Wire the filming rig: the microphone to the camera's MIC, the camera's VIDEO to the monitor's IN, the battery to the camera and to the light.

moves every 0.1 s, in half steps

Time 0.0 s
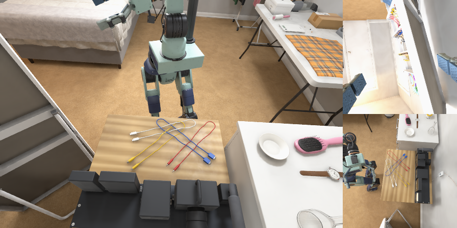C551 R441556400409529471533511406138e499512505

hold
Re486502499
Re464504497
Re450508496
Re445510494
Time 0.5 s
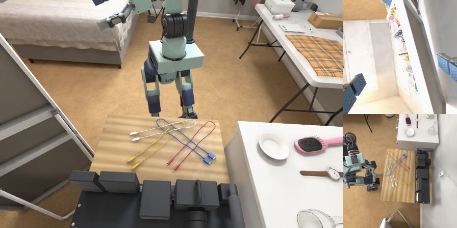C551 R441556400409529471533511406138e493512505

Re443510490
Re445510488
Re445512486
Re443516484
R500500498e442516482
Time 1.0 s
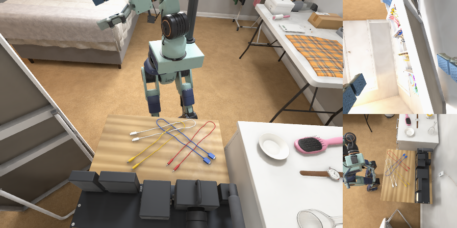C551 R441556400409529471533511406138e477516502

R504504496500500500460e450512478
R513514487500500500460e479494465
R528528476500502500460e514470449
R545544464494506496460e544446420
R557558455483512491460e570436398
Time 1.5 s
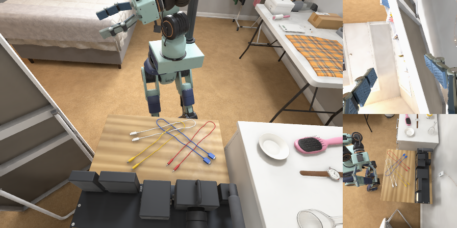C551 R448563394408529473530507405093e475511490

R564564451468524480460e595436382
R566566451456534471460e607452385
R564566451449540468460e608468395
R562564451449540468462
R562564451447540468500
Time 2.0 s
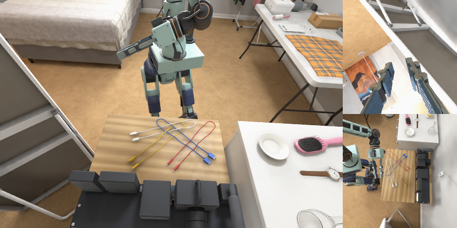C551 R466581380411544488494463407021e504500460

R562564451447538468500
R562564451447538466500
R562564449445540466500
R562564451447538468500
R564564449447538468500
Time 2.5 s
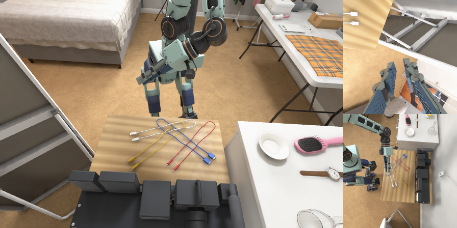C551 R483599367423564492450433446019e523502444

R564564449447538466500
R562564451447540466500
R562564449445540468500
R562564449447538468500
R564564449447538466500
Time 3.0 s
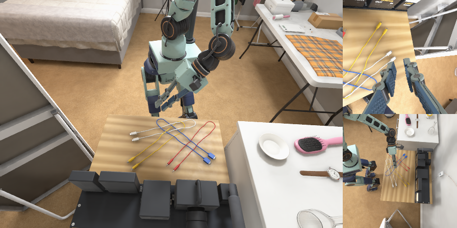C551 R499617353440578482421439503019e533507434

R564562449445540466500
R564562447445540468500
R562562449447538468500e571534484
R562564449447538468500e587546489
R562564447448538470500
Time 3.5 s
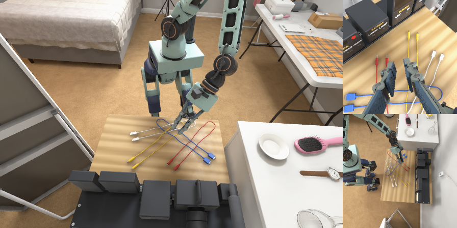C551 R517634338453580463420479556019e550515429

R556570448456532475500
R548572450469522482500
R529570460483510489500
R510562471
R497544484
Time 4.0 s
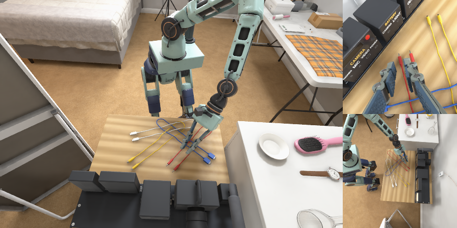C551 R525652327456577454427500569019e569534421

R497528492
R498512498500500500500
hold
hold
R498502500
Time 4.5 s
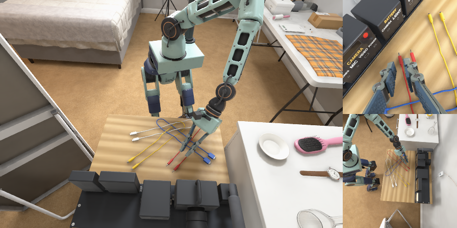C551 R524655327456577454427500569019e570537419

R493514492
R487530483
R480546473500498500500
R476554470
R478554474
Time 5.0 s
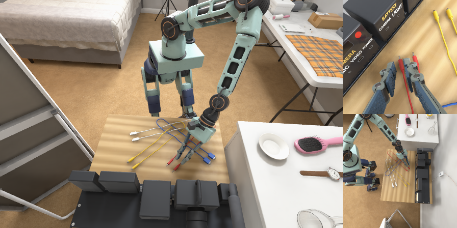C551 R520666321456577454427499568019e570545411

R486546481
R491536489
R496530494
R500524498
R500518500
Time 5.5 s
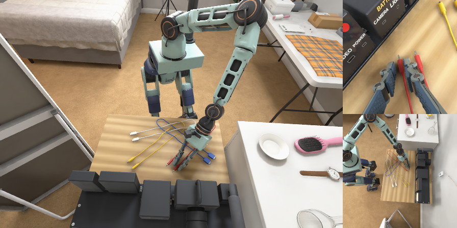C551 R518674319456577454427500568019e572554406

R500510502
hold
R500500500
R500500500500498500481
R500500500
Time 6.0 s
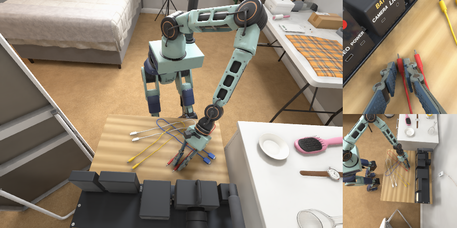C551 R518675319457577453426500568014e572555405

hold
hold
hold
hold
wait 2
R502482502
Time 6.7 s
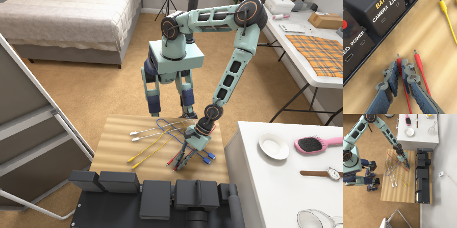C551 R518675319457577453426500568009e572555406

R504462504
R515440507500492500500
R527428508500482500500
R551432510500468498500
R573448508502460500500
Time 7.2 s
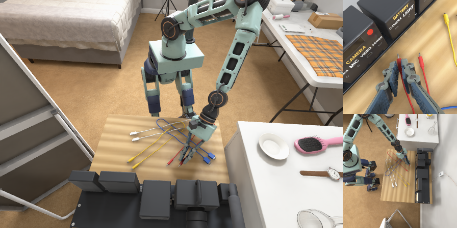C551 R525660321464577448418500557009e569541414

R591468503500456500500
R600484500500454500500
R600496500498454500500
R598502496498456500500
R585518483498460500500e520522500
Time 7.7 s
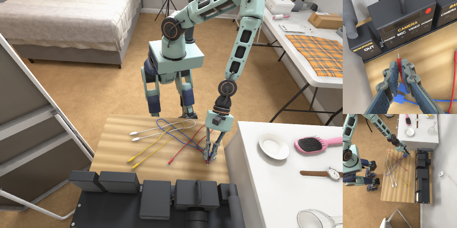C551 R550655321488577437402500518009e572536423

R568532469500468500500e519538481
R537540461500482498500e511542467
R511536459
R497522466498498500500
R498512478
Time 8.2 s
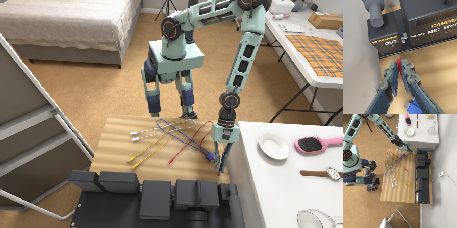C551 R559664312498577436400500503009e575546416

R499502490
hold
hold
hold
R506502494502500500500
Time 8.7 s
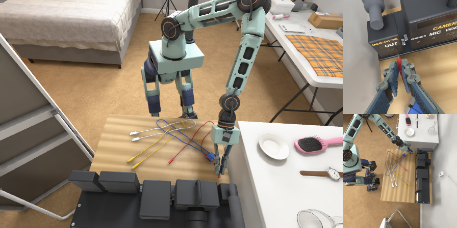C551 R559665311498576435400500503009e574547415

R509504487502498500500
R509504485
R509504487502498498500
R507502487
R501500486
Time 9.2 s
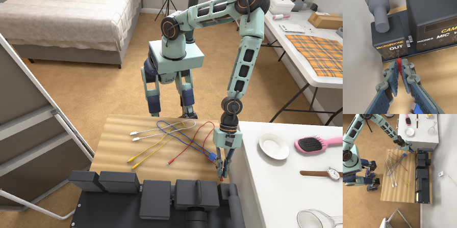C551 R561665307499577437400500502009e571546411

R499500488
R499500488
R499500488
R501500486
R501500486
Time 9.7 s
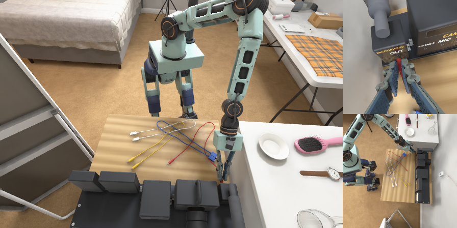C551 R561665305499578437400500502009e568546408

hold
hold
R500500494498500500500
R499498492
R501498486
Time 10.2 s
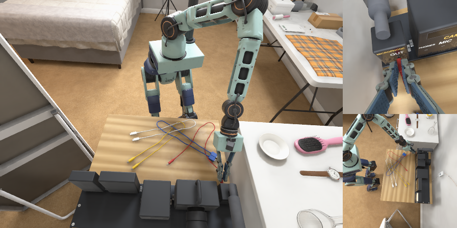C551 R561665304499578437400500501009e567546407

R500498478
R500498472
R500496470
hold
R500496478
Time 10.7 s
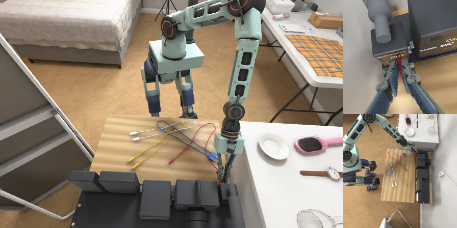C551 R561666302499579438400500501009e563544404

hold
hold
R501498488
R500498496
R500498498
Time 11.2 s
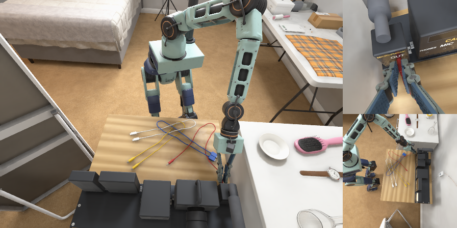C551 R561666302499578437400500501009e565545405

R500498500
hold
hold
R500498500500500500510
R502498500500500500507
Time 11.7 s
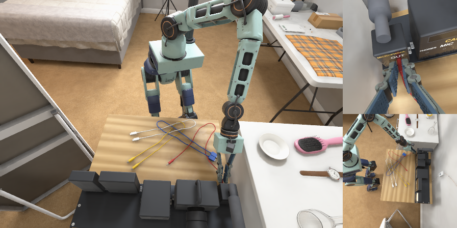C551 R561665302499578437400500501015e567546406

R502500500
hold
hold
R498500500
hold
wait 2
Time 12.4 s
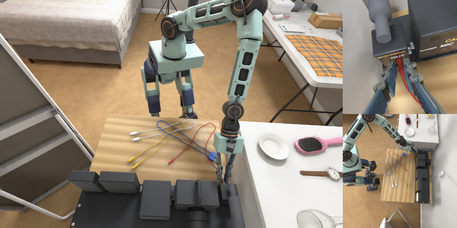C551 R561665302499577437400500501016e567546406

R501486514
R498472528502502500500
R486462547512512499500
R468460557526524498500
R442466555536536495500
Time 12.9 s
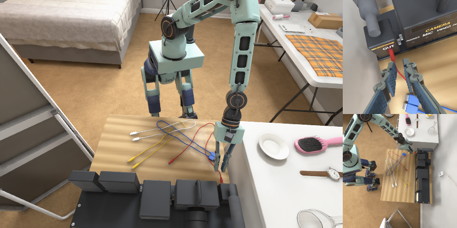C551 R557657312493584447401501514016e555533407

R424478550540546493500
R413494545529552492500
R407506541514556495500
R401512538494556506500
R400512532479554518500
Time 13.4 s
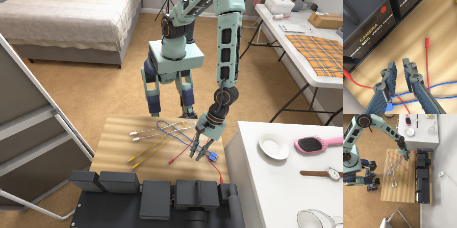C551 R532657324474590465420500559016e539526404

R406516527470550524500
R415522519470540528500
R434532507480524522500
R458538497
R473536494
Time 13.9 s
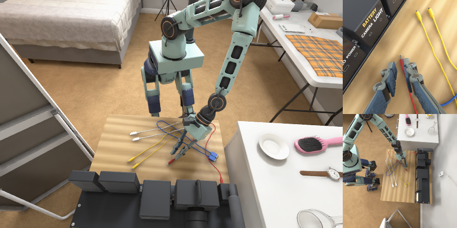C551 R514666327452578460436500577016e565541408

R487524493
R498512496
hold
hold
R500500500
R498502500
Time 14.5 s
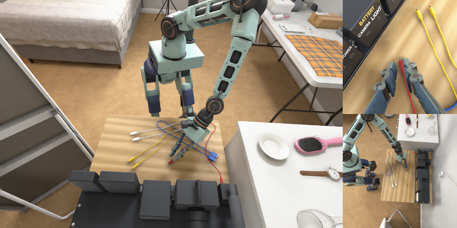C551 R513668326452578460436500577016e566544406

R494512498
R492524495
R494528494500498500500
R498526498
R500520500
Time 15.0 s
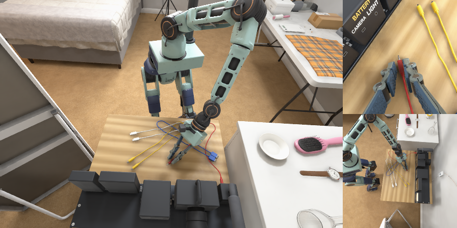C551 R512674326452578460435500576016e567549404

R500516500
R500510500
hold
hold
R500500500500500500483
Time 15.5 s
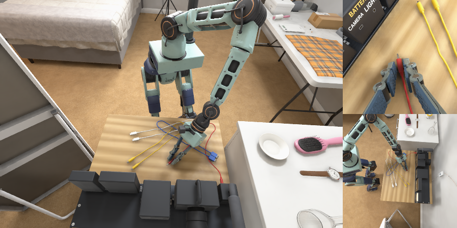C551 R512676326452578459435500576016e568552404

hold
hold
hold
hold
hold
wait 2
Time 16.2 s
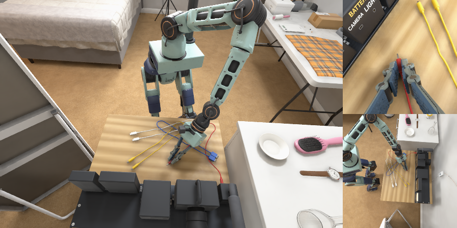C551 R512676326452578459435500576009e568552404

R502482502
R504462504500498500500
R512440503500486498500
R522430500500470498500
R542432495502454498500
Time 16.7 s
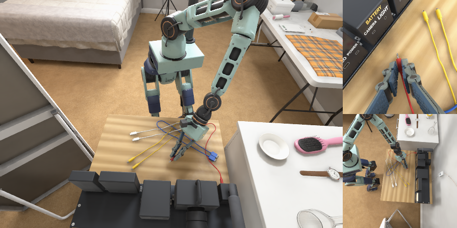C551 R515664326458578454427501568011e567541410

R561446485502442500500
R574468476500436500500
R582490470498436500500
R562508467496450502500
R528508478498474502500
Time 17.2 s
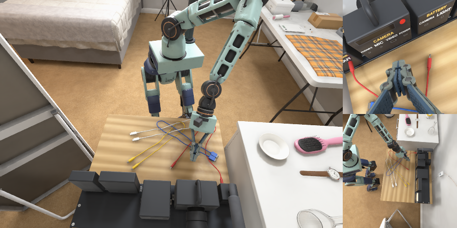C551 R533657320487578439402500521000e573541418

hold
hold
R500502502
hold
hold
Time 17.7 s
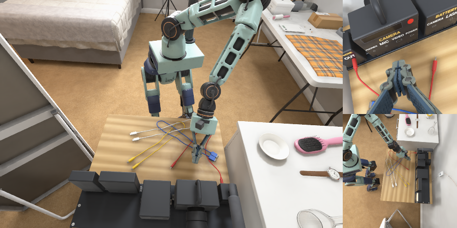C551 R534658319489578438402500518000e573542418

R496500502500500500519
R483500507
R467500515500504500500
R455502519500522500500
R454508522498542500500
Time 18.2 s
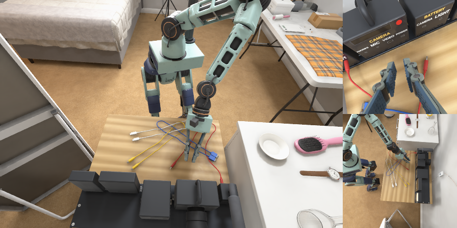C551 R527658322485578439403500525019e573542418

R455512519498554500500
R459516515498556502500
R462528507500544500500
R470538500500524500500
R478536496
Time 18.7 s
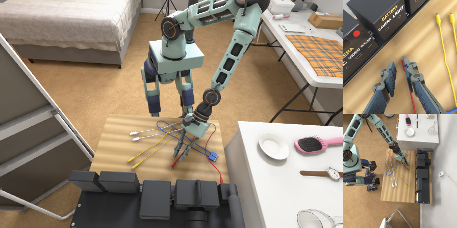C551 R517664325461577449421500561019e571544412

R490526495
R498514496500500500500
R500504498
hold
hold
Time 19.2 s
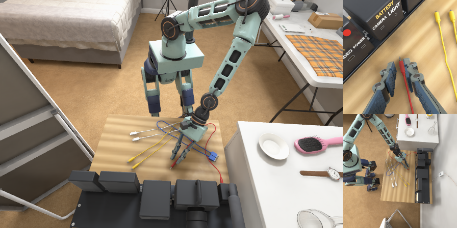C551 R515668324461577450421500562019e572548410

R498514496
R494526494500498500500
R496528494
R498524496
R500520498
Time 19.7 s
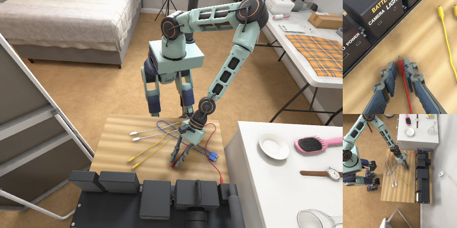C551 R514674323461577449421500561019e574554408

R500518500
hold
hold
hold
R500500500500500500481
hold
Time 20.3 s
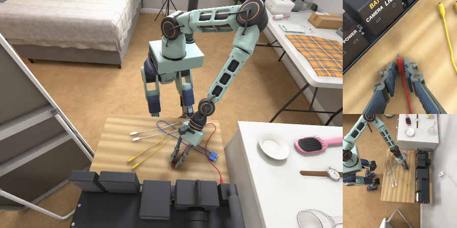C551 R514676323461577449421500561017e575556408

hold
hold
hold
hold
hold
hold
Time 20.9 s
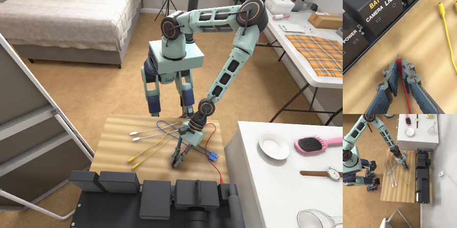C551 R514676323461577449421500561010e575556408

R502480504
R504456506500496500500
R514432505500482500500
R528422502500466500500e496440546
R558432494500452500500e508458550
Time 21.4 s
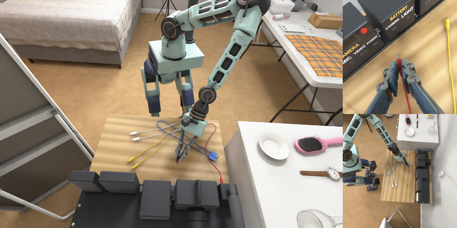C551 R519661324471577443411500546010e573545414

R581454484500442500500
R588486465498440502500
R579516454498444500500
R548536448498464500500
R516542451500484498500e503554458
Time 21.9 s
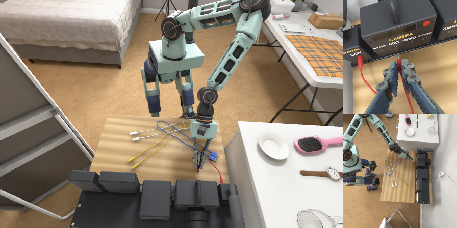C551 R537662313498577436400500503010e577550415

R501532460
R498516472
R499504486
R500502496
hold
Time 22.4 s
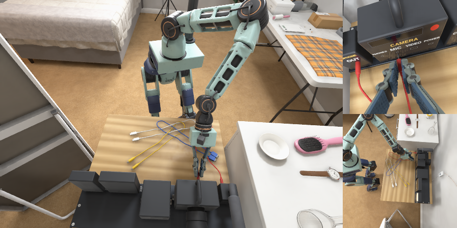C551 R537665308499577436400501502010e576555410

hold
R500502500500498502500
R500504498
R500504494500498500500
R499502492
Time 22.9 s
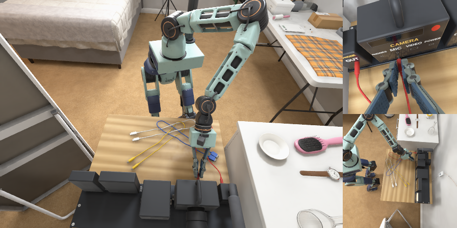C551 R537666307499577436400500501010e576556409

R499500490
R501500490
R501498486
R499498484
hold
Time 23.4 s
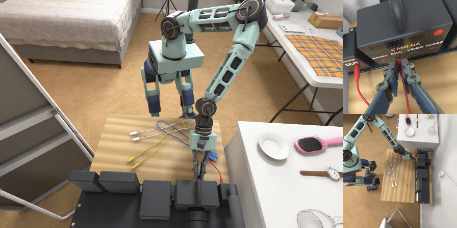C551 R537666305499577437400500501009e574555407

hold
hold
R499498486
R498498478
R498496474
R500496470
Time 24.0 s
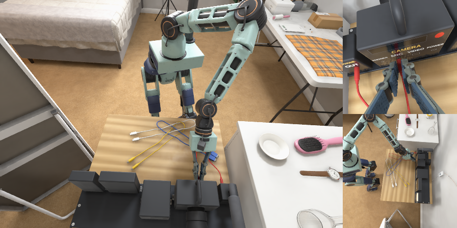C551 R537666304499578438400500501009e571554405

hold
hold
R499496488e517518507
R500498496e519518511
R500498500e515512509
